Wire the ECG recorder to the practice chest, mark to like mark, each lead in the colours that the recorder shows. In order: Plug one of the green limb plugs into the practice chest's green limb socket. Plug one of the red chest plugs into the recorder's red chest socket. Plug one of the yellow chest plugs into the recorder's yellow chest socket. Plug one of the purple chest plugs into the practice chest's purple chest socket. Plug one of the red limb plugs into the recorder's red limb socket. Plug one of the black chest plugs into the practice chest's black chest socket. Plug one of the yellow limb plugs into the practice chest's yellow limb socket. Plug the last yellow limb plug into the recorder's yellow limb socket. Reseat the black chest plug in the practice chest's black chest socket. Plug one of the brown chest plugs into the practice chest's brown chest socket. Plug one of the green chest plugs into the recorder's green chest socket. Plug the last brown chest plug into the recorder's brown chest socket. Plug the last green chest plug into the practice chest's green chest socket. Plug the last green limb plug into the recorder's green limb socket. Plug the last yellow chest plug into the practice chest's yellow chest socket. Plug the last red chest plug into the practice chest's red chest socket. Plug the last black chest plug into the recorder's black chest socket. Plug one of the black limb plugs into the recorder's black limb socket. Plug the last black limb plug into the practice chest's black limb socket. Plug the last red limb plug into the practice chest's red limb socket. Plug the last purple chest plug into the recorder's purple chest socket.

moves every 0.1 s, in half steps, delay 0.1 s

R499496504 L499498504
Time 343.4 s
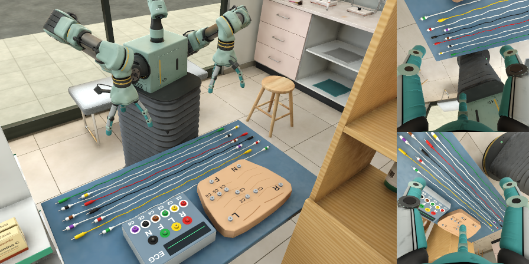C538 R444660468500600500563500578142t500418647i571541647m429541647e387592510 L531651527500600500437500422142t500582647i571459647m429459647e550605594

R499498504
R495498502
R490502503501498498500
R482506502501498496500
R474510501504496495500
R467516503505496493500
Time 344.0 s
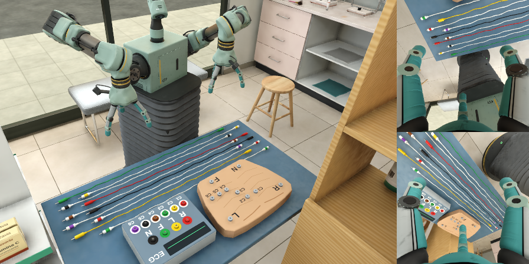C538 R442661468501600501562499578142t500418647i571541647m429541647e386593510 L531651527500600500437500422142t500582647i571459647m429459647e550605594

R464522504505492491500e457540491
R462528506506490489500e449550488
R461536508508488488500e445558487
R462544510509486486500e445564487
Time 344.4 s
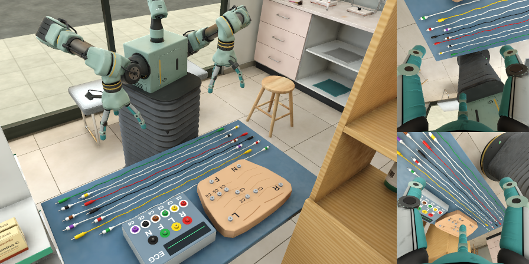C538 R437665468506600504559493581142t500418647i571541647m429541647e378599510 L531651527500600500437500422142t500582647i571459647m429459647e550605594

R466552513509482486500e447572483
R475558517510478484500e450582480
R484564522510472482500e453590477
R496568524511468481500e461598471
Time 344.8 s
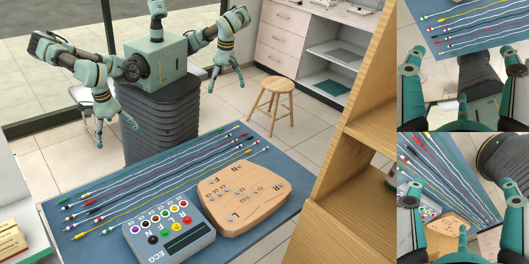C538 R431673470514598511549484585142t500418647i571541647m429541647e368611508 L531651527500600500437500422142t500582647i571459647m429459647e550605594

R509570529511462481500e470606464
R523572531509458480500e483608458
R537570534507454479500e494606456
R550566539505448479500e509606450
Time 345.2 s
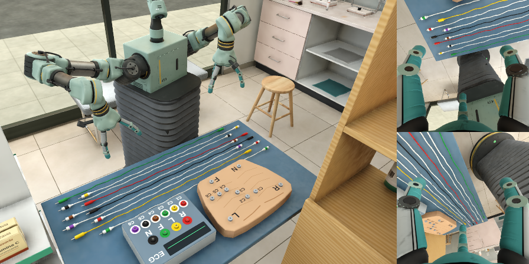C538 R432686474522595521528473592142t500418647i571541647m429541647e361629503 L531651527500600500437500422142t500582647i571459647m429459647e550605594

R562560541503444480500e524604445
R573554545499438478500e540596440
R581544546497436480500e554584436
R587534548492432480500e568572435
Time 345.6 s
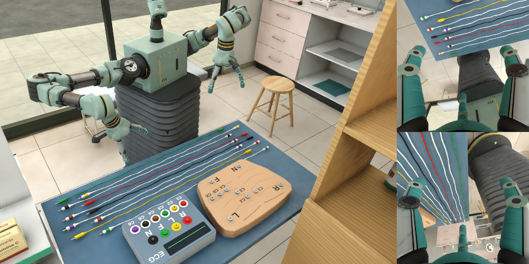C538 R442697481526591531493469595142t500418647i571541647m429541647e364646495 L531651527500600500437500422142t500582647i571459647m429459647e550605594

R587524548490430481500e578562436
R586516550486428485500e585546439 Le498502495
R583506546482430485500e593530442
R581498546479428488500e599512442
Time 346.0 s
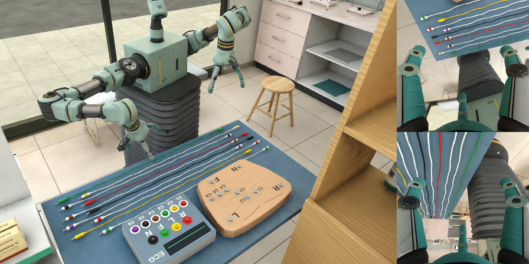C538 R456703489522590537453477585142t500418647i571541647m429541647e376657484 L531651527500600500437500422142t500582647i571459647m429459647e550605594

R580492545474426489500e606496446 Le498500493
R569488539473430493500e600482457 Le496502494
R560484534472434494500e593470465
R551480529472438496500e588460472
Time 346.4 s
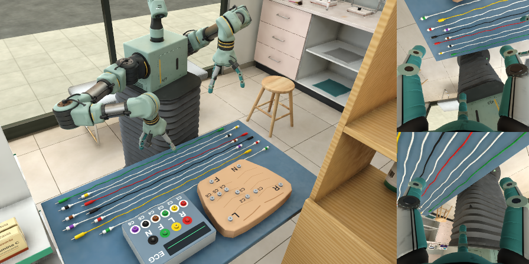C538 R470703496513594531420491559142t500418647i571541647m429541647e393658475 L531651527500600500437500422142t500582647i571459647m429459647e550605594

R543476524471442498500e586454479 L499496504
R536476519470448500500e575446486
R531474515470452502500e569446491
R526474511471456503500e563444497
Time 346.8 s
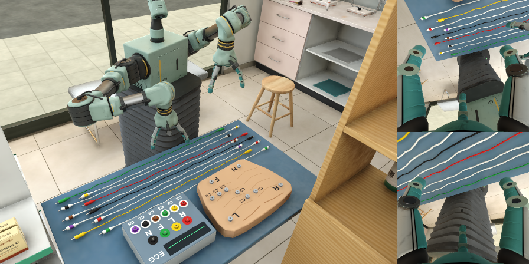C538 R478700499505598518404500528142t500418647i571541647m429541647e408650471 L531651527500600500437500422142t500582647i571459647m429459647e550605594

R520476509473462503500e557448501
R516478503477466505500e545450503
R512478502479472505500e538454505
R508480501482476504500e532460507
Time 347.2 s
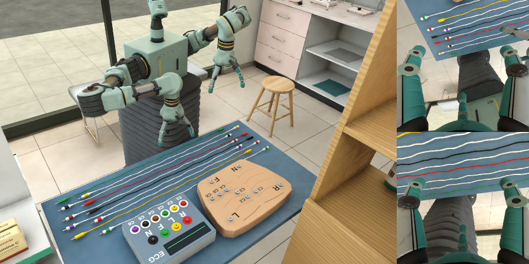C538 R481696500500600502400500504142t500418647i571541647m429541647e417641471 L531651527500600500437500422142t500582647i571459647m429459647e550605594

R506484502484482503500e525468507
R504486501489488502500e519474507
R504490501493492502500
hold
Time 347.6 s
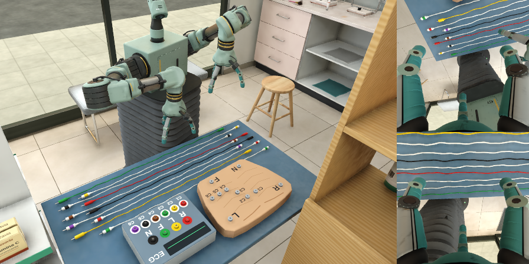C538 R483694499498600492400498492142t500418647i571541647m429541647e421634472 L531651527500600500437500422142t500582647i571459647m429459647e549605594

R501496503497498501500
hold
hold
R499498504
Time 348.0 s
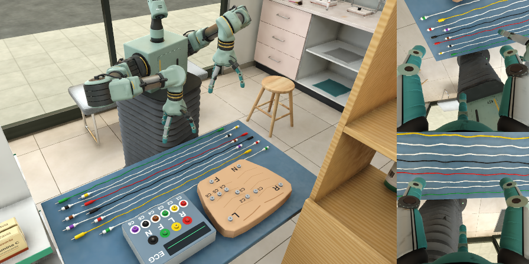C538 R483693499498600490401497490142t500418647i571541647m429541647e422633472 L531651527500600500437500422142t500582647i571459647m429459647e549605594

hold
B500499498
B502495490
B505489477
B508482461
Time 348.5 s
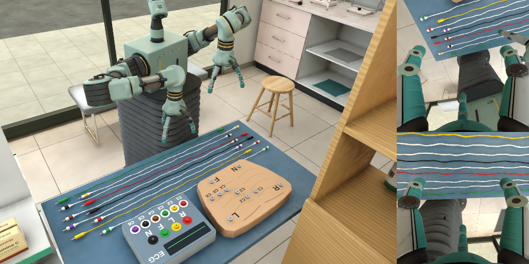C538 R482693499497599490400497491142t500418647i571541647m429541647e421633472 L530651526500600500437500423142t500582647i571459647m429459647e549605593

B510476448
B512470437
B513467430
B513465425
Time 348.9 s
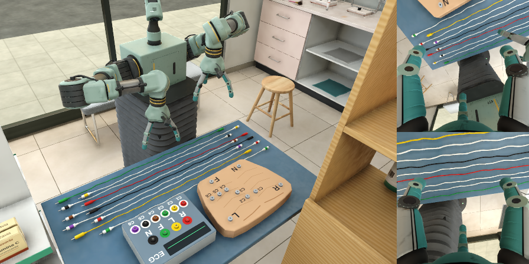C538 R463693486496599491400496505142t500418647i571541647m429541647e399633468 L515651506500600500426500432142t500582647i571459647m429459647e543605569

B513465425
B513466427
B512469433
B510473442
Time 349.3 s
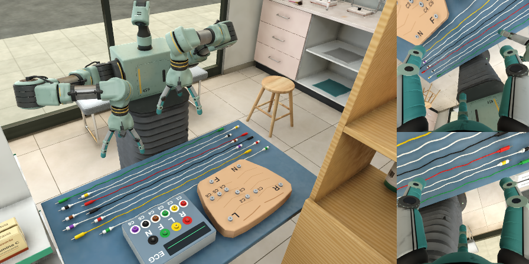C538 R430693471495600492404497526142t500418647i571541647m429541647e364633469 L485651480500600500413500450142t500582647i571459647m429459647e527605536

B508478454
B506485468
B504492483
hold
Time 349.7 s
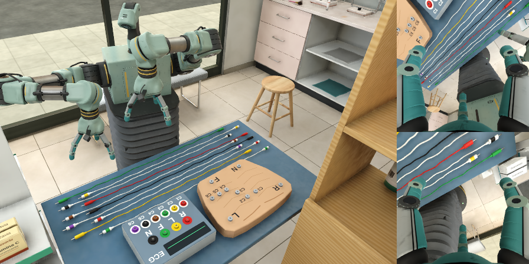C538 R407693466494600493408497540142t500418647i571541647m429541647e342633473 L463651467500600500407501463142t500582647i571459647m429459647e513605517

hold
hold
hold
hold
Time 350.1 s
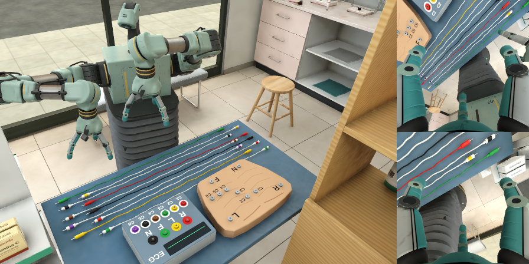C538 R407693467493599492409496540142t500418647i571541647m429541647e341633473 L463651467500600500407500463142t500582647i571459647m429459647e512605516

hold
hold
hold
hold
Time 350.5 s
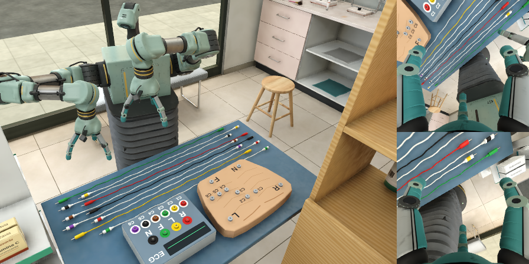C538 R406693466493600493409497540142t500418647i571541647m429541647e341633473 L462651467500600500407500463142t500582647i571459647m429459647e511605516

hold
hold
hold
R500494502 L501494504
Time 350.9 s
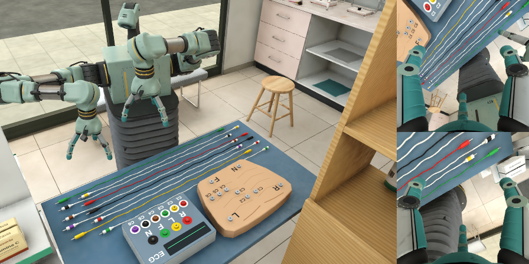C538 R407693466493599493409497540142t500418647i571541647m429541647e341633473 L463651467500600500407500463142t500582647i571459647m429459647e511605516

R503482504e502488498 L503484504e497488496
R503468504e502472498 L503468504e497474496
R503450504e502456498 L503452504e497458496
R501440504e502446500 L501440504e494448499
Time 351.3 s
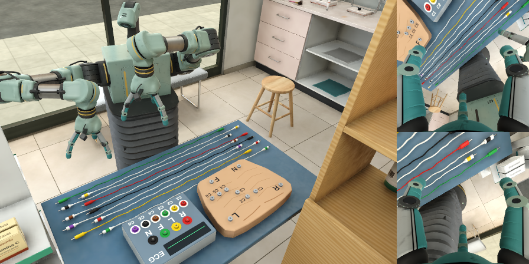C538 R407691466493599493409497540142t500418647i571541647m429541647e341631473 L463649467500600500407500463142t500582647i571459647m429459647e511603516

R500434502e502442502 L501434504e492444499
R500438502e502444500 L501438504e494446499
R500444502e502448498 L503444504e497450496
R501444504e502448498 L503446504e497450496
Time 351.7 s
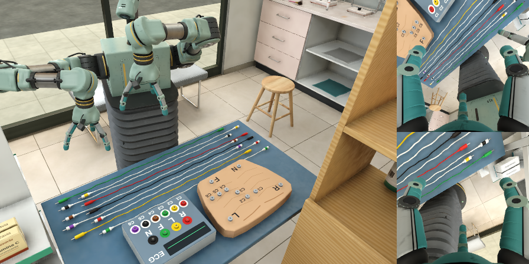C538 R407680466493599492409497540142t500418647i571541647m429541647e341621473 L462638467500600500407500463142t500582647i571459647m429459647e511593516

R503444504e502448498 L503446504e497450496
R503446504e502450498 L501446504e497450496
R501446504e502450498 L501446504e497450496
R500446502e502448498 L501446504e497450496
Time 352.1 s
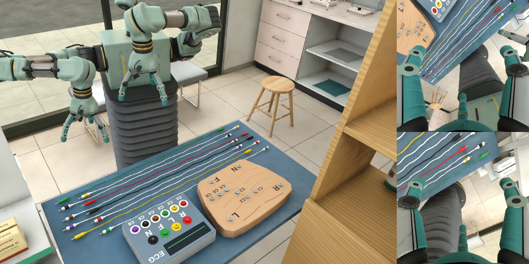C538 R407671466493599493409497540142t500418647i571541647m429541647e341612473 L463629467500600500407500463142t500582647i571459647m429459647e511584516

R500444502e502448500 L501446504e497450496
R500448502e502450498 L503450504e499452496
R501458504e501456496 L503458504e503458493
R503472504e501470496 L503472504e503474493
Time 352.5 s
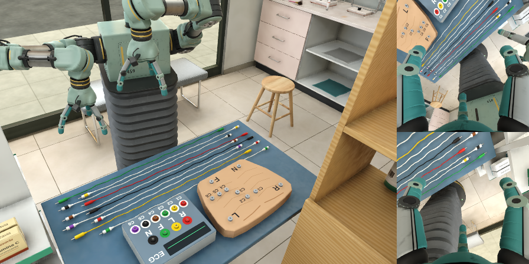C538 R407662466493599493409497540142t500418647i571541647m429541647e341603473 L462620467500600500407500463142t500582647i571459647m429459647e511575516

hold
hold
hold
R501496504
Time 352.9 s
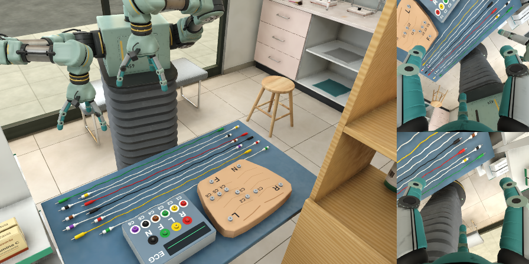C538 R407659466493599493409497540142t500418647i571541647m429541647e341599473 L463617467500600500407500463142t500582647i571459647m429459647e512571516

hold
R501496504
L501498504
hold
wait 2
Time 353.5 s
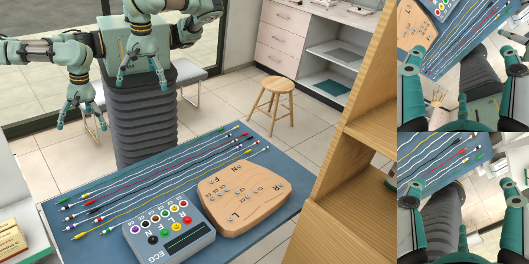C538 R407659466493599493409497540142t500418647i571541647m429541647e341599473 L463617467500600500407500463142t500582647i571459647m429459647e512571516

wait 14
E510502
E535508
E568516
E595523
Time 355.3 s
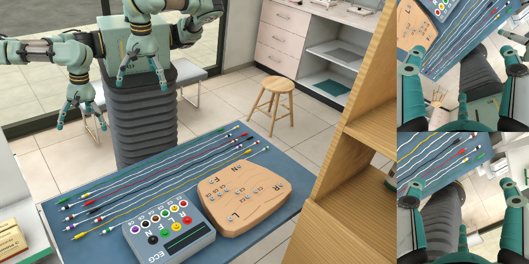C538 R407659466493599493409497540142t500418647i571541647m429541647e341599473 L462617467500600500407500463142t500582647i571459647m429459647e512571516

E605525
E593522
E563514
hold
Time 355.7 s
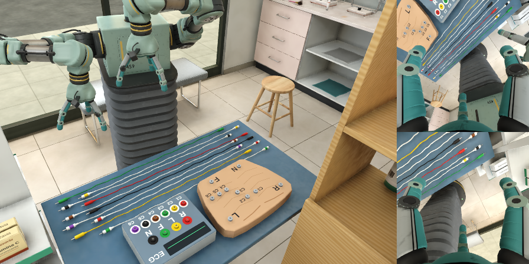C538 R407659466493599493409497540142t500418647i571541647m429541647e341599473 L463617467500600500407500463142t500582647i571459647m429459647e512571516

hold
hold
hold
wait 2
R502502501t500503500i497498500m503498500 L506504511500498500500t500497500i497502500m503502500
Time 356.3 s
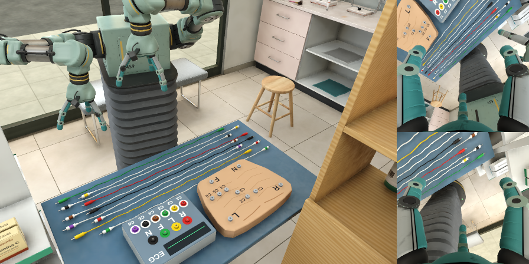C538 R407659466493599493409497540142t500418647i571541647m429541647e341599473 L462617467500600500407500463142t500582647i571459647m429459647e512571516

R503506497t500512500i490494500m510494500 L512514518501496498500t500488500i490506500m510506500
R505512493499500502500i490494500m510494500 L518524524499494497500t500488500i490506500m510506500
R507514492t500510499i491495499m509495499 L523532528499492497500t500490500i490505500m509505500
R508516490499500504500t500507499i491495499m509495499 L529538535500490496500t500494500i490505500m510505500
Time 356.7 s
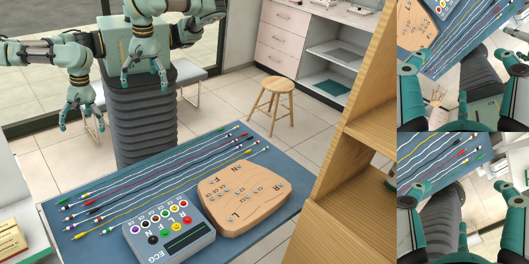C538 R407661465493599492409496540125t500429647i561535647m439535647e341600473 L464620469501600500408501461125t500570647i561465647m439465647e514572516

R509518488497500503500t500505500i490495500m510495500 L531544540500488494500t500495500i490506500m510505500
R508522486497500503500t500505500i489494500m511494500 L534550546500484494500t500495500i491506500m509506500
R508524484497500503500t500506500i489494500m511494500 L537554549501482492500t500494500i491506500m509506500
R509526482496500505500t500508500i490494500m510494500 L538556550501480492500t500493500i490506500m510506500
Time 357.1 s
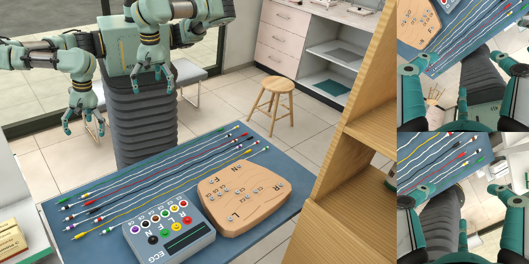C538 R408665463491599491409495540102t500437646i549529647m451529647e343601471 L470628475505600500411504454103t500563647i550471647m450471647e522575517

R513528479496500505500t500509500i490494498m510494498 L540556550502478490500t500492500i490506500m510505500
R513532479496500505500t500509500i490494494m510494494 L540556550502478490500t500491499i490506496m510506496
R513534477495500507500t500509500i490494491m510494491 L538556550502476490500t500491499i490506491m510506492
R513534477495500507500t500508500i488493488m512493488 L538556550500476489500t500491500i489506488m511506488
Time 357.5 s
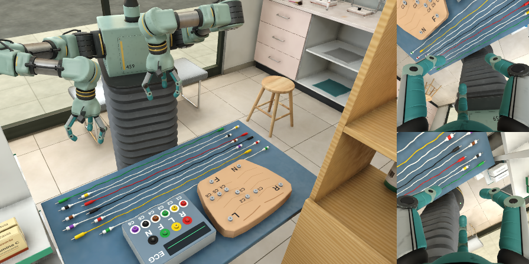C538 R410670458488599489409493541074t500448646i536521643m464521643e347603468 L477638483510599502418510443077t500553646i537479645m462478645e530580518

R514534475495500507500t500512495i489494492m511494492 L538556550500474489500t500489497i490506489m511506489
R514534475494500509500t500512491i490494495m510494495 L538556551501474487500t500488493i490505494m510506494
R514534475493500508500t500511489i492495498m508495498 L538556550501474487500t500488489i491505497m509505497
R514534475493500508500t500512490i495497499m505497499 L538554550501474487500t500488489i490506499m510506499
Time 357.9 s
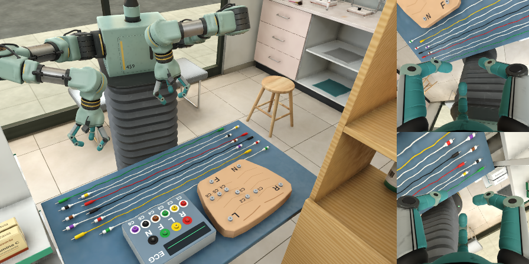C538 R412677454483598487409490541045t500462640i523513633m477513633e352605465 L483648492517599504429515431048t500539641i525486633m475486633e536584519

R514536475493500508500t500510495i495497500m505497500 L537552547500472489500t500490493i495503500m505503500
R514536475494500509500t500508498i496498500m504498500 L537552547500472489500t500493497i496502500m505503500
R515534474494502509500t500505499i496498500m504498500 L535550546501472487500t500495499i497501500
R514534475494502509500t500504500 L535550546503474488500t500495500
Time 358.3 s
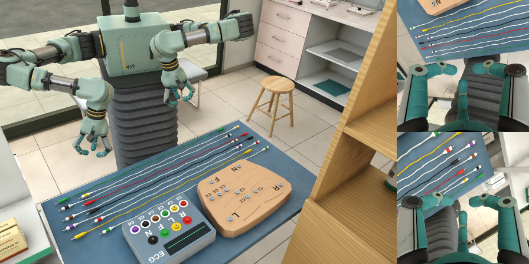C538 R414683449479596483410487541028t500474633i517510633m483510633e358607462 L490658499522597507442519421029t500527633i517490633m483490633e541590520

R515534474493500508500t500506500 L535550546503474488500t500495500
R514534475493500508500t500503499i498498498m502498498 L535550546501474487500t500498500
R514534475493500508500t500508496i491495494m509495494 L535550546501472487500t500495498i495503497m506503497
R514534475494500509500t500501499i498499499m502499499 L534550546501474487500t500497500i500501500m500500499
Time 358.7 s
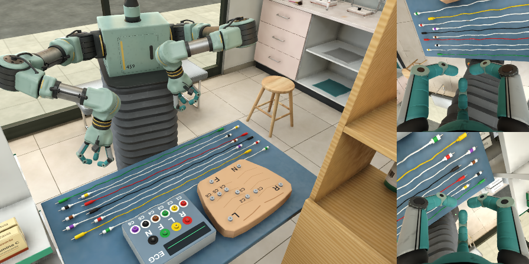C538 R416690444474594480411484543020t500479632i515508632m485508632e365610460 L496667507528595512457524413023t500522633i515491632m484491633e545595520

R515534474494500510500t500505498i494497497m506497497 L535550546500474489500t500496499i496503498m504502498
R515534474494500510500t500500502i505503503m495503503 L535552546500474489500t500493497i492505495m507504495
R514534475493500508500t500500502 L536552544500472489500t500499500i502499501m498499501
R514534475493500508500i505503503m495503503 L535552546501472487500t500501502
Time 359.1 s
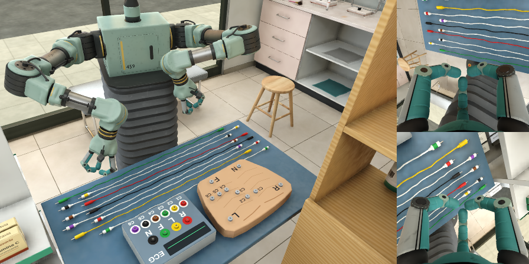C538 R419696439468592477412480543013t500483631i512507630m488507630e372614458 L502676515532593517474526407009t500516630i509495629m490494629e548602521

R514534475493500508500 L537552547501472487500
R514536475494500509500 L537554549501474487500t500501501
R512536475495500507500 L538556550501474487500
R512536475495500507500 L538556550501474487500
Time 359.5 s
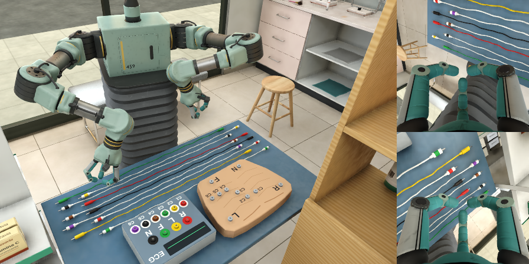C538 R421702434464589474413478544019t500482633i515509632m485509632e379617456 L509686523535591523491528404019t500518633i515492632m485491632e553610523

R512534475493500506500 L538556550500474489500
R512536475493500506500 L537556547500476489500
R511536477495500507500 L537556549500476489500
R510536476495500507500 L537556547500478489500
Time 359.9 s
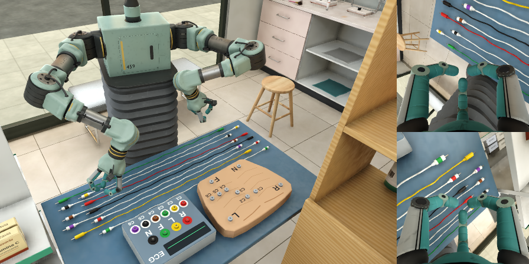C538 R423709429460587471414476545019t500482633i515509632m485509632e385622456 L516696531538588529508528404019t500518632i515491632m485491632e557619526

R509536478495500507500 L537556547502478490500
R508534480496500505500 L537558547501480492500
R507534481497500503500 L537558547501482492500
R505530483497500503500 L535560546498484493500
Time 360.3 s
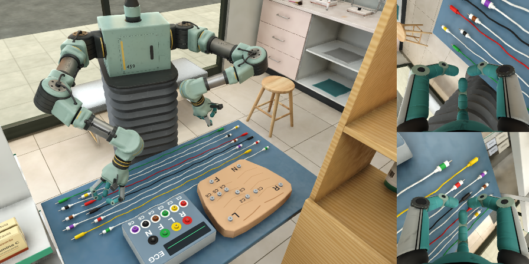C538 R425716425457585469415473546019t500482633i515509632m485509632e391627456 L522706539538586535522528407019t500518632i515491632m485491632e562627532

R503530486 L534560546498486493500
R503526488 L533558543500488496500
R501526492 L530554540500492496500
R498522493 L524548531
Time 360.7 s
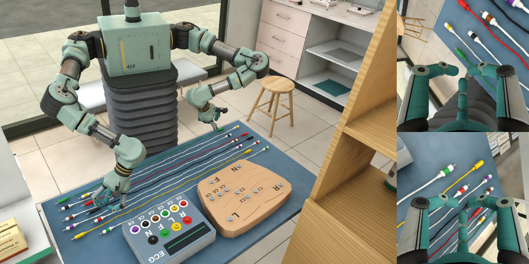C538 R426721422456584469416473546019t500482633i515509632m485509632e394632456 L529717546538584538531527409019t500518632i515491632m485491632e566634539

R498520495 L518542524
R497518497 L512536518
R497514497 L507528514
L505518509
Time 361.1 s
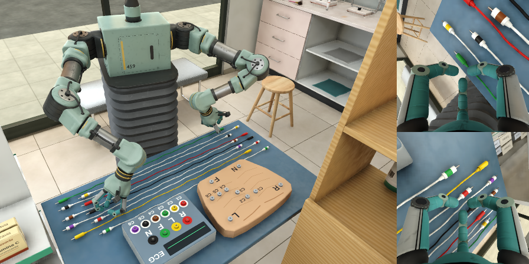C538 R426725421456584468416473546019t500482633i515509632m485509632e396635457 L532724550539584538532527409019t500518632i515491632m485491632e568639543

hold
L499500502
hold
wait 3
R497496503 L497496501
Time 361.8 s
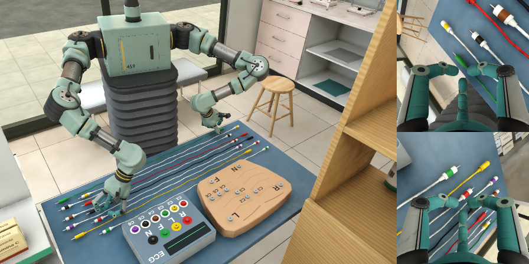C538 R425726420456584468415473546019t500482633i515509632m485509632e396636457 L533726551539584538532527409019t500518632i515491632m485491632e568641544

L495494502
R497494503
L497496501
hold
hold
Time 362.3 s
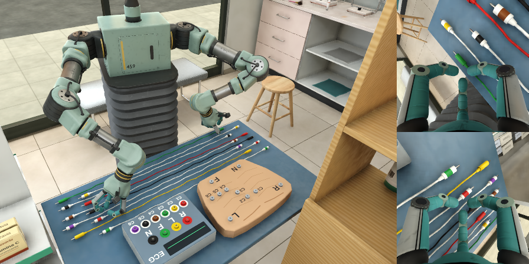C538 R425725421456584468416473546019t500482633i515509632m485509632e395636457 L532726551539584538532527409019t500518632i515491632m485491632e568641544

R489514496t500501500 L508512507500498500500t500499500
R482528491499502502500t500503499i497498499m503498499 L516526513502496501500t500497499i497502499m503502499
R479536487t500502500i499499500m501499500 L519534518t500498500i499501500m501501500
R485530490t500503498i497498498m503498498 L514532514t500497499i496502498m503502498
